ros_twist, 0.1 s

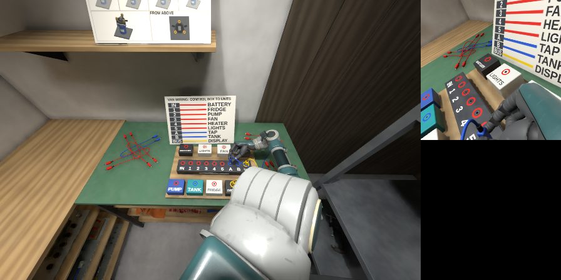R 247 -460 903, 10 85 -52, 98 -17 -8, 0, tips 16 37 124, 16 58 125, 6 45 62, -10 43 56, -22 42 51. Base. Head -54 49. Camera 96 -69 1521, 39 -52 -76, -80 -59 0

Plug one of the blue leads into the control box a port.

twist: {linear: {x: 0.000, y: 0.000, z: 0.000}, angular: {x: -0.04, y: -0.24, z: 0.00}}
gripper: {position: 0.000}
thumb: {thumb_x: 0.000, thumb_y: 0.000, thumb_z: 0.000}
index: {index_x: 0.000, index_y: 0.000, index_z: 0.000}
middle: {middle_x: 0.000, middle_y: 0.000, middle_z: 0.000}
ring: {ring_x: 0.000, ring_y: 0.000, ring_z: 0.000}
little: {little_x: 0.000, little_y: 0.000, little_z: 0.000}
cmd_vel: {linear: {x: 0.000, y: 0.000}, angular: {z: 0.00}}
head: {pan: 0.00, tilt: 0.00}
